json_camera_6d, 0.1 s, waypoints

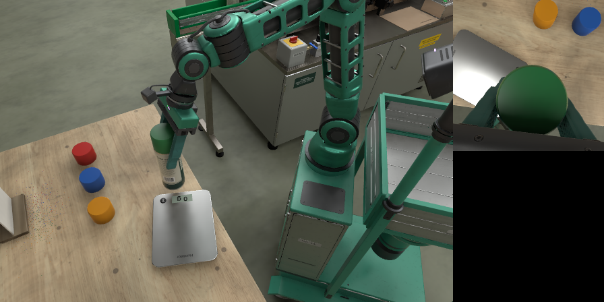R -159 9 825, -30 74 60, -48 -66 58, 65. Camera 800, 0 -66 -75
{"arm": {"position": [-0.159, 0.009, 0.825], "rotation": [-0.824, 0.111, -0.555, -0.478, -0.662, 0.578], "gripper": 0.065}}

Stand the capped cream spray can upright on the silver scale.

{"arm": {"position": [-0.140, 0.064, 0.778], "rotation": [-0.827, 0.102, -0.553, -0.471, -0.662, 0.583], "gripper": 0.057}}
